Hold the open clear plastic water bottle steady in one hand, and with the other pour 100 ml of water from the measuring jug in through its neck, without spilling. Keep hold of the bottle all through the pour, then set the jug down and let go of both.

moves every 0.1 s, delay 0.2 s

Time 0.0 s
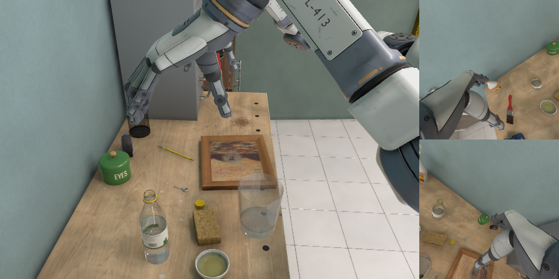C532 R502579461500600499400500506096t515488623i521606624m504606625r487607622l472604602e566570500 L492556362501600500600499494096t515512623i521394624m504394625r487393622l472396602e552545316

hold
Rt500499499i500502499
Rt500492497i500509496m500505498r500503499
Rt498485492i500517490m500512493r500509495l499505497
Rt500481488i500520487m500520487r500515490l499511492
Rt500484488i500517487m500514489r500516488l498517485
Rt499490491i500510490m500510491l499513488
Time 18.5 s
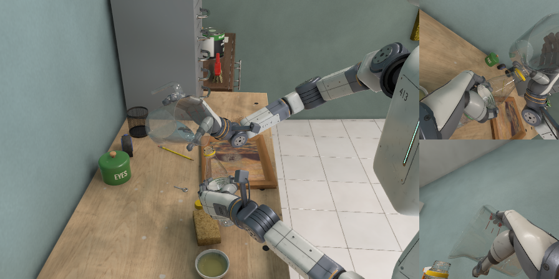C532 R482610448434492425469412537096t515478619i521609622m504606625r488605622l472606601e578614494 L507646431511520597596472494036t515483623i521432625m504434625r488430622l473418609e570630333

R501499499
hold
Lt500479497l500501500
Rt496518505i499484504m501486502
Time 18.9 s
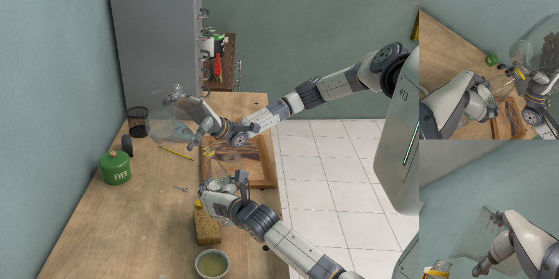C532 R482610448434492425469412537096t515478619i521609622m504606625r488605622l472606601e578614494 L507646431511520597596472494035t516483623i521432625m504434625r488430622l472418609e570630333

hold
hold
hold
hold
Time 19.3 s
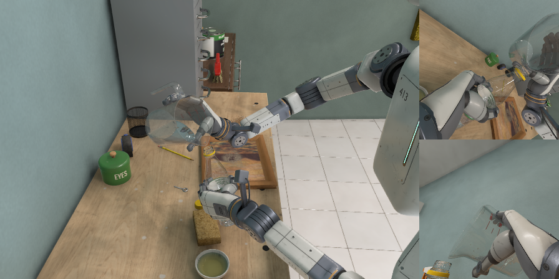C532 R482610448434492425469412537096t515477618i521608622m504605626r488604622l472606601e578614494 L507646431511520597596472494036t515484624i521432625m504434625r488430622l472419609e570630333

hold
hold
hold
hold
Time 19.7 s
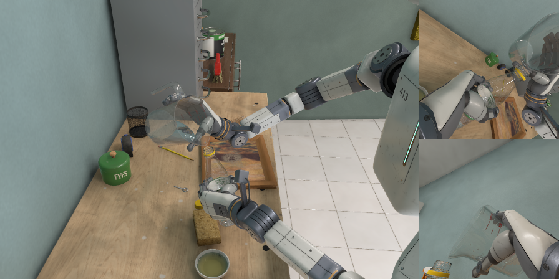C532 R482610448434492425469412537096t515477618i521608622m504605626r488604622l472606601e578614494 L507646431511520597596472494036t515484624i521432625m504434625r488430622l472419609e570630333

hold
hold
hold
R501499500501500501500
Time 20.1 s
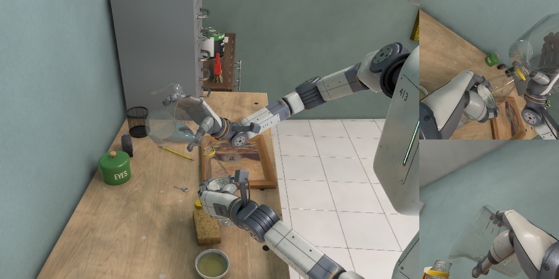C532 R482610448434492425469412537096t516477618i521608622m504605626r488604622l472606601e578614494 L507646431511520597596472494036t515484624i521432625m504434625r488430622l472419609e570630333

hold
R501499500501500502500
hold
R502498499501500502500
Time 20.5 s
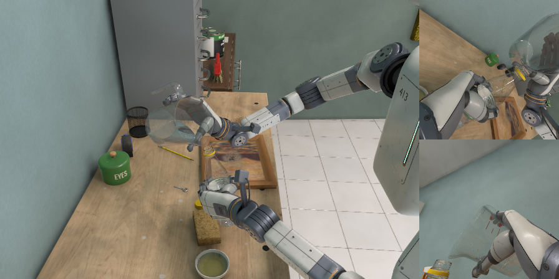C532 R483610448434491425471412536096t516477618i521608622m504605626r488604622l472606601e578614494 L507646431511520597596472494036t515484624i521432625m504434625r488430622l472419609e570630333

R502497499501500502500
R501497499501500502500
R501497499502500502500
R501497499502500502500
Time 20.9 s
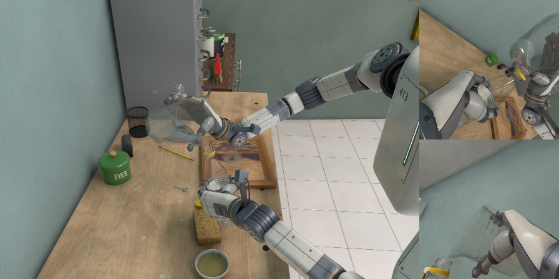C532 R483610448434491425473411535096t516477618i521608622m504605626r488604622l472606601e578614494 L507646431511520597596472494036t515484624i521432625m504434625r488430622l472419609e570630333

hold
R501498500501500501500
R501498499501500502500
hold
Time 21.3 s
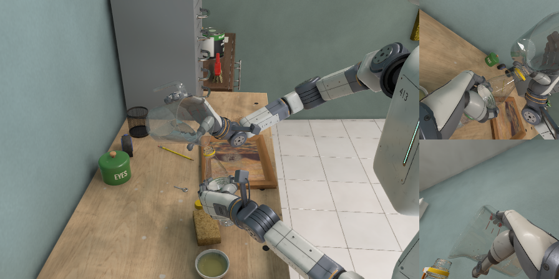C532 R483609448434491425474409534096t516477618i521608622m504605626r488604622l472606601e578613494 L507646431511520597596472494036t515484624i521432625m504434625r488430622l472419609e570630333

R500498499501500501500
R501498500501500501500
R501498500501500501500
R501498500501500501500
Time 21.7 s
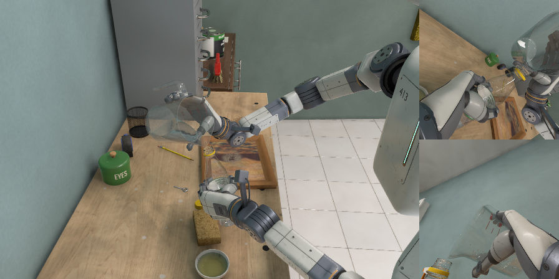C532 R483608447434491425476409533096t516477618i521608622m504605626r488604622l472606601e577613494 L507646431511520597596472494036t515484624i521432625m504434625r488430622l472419609e570630333

R501498499501500501500
R501498499501500501500
R500499500501500501500
R500498500
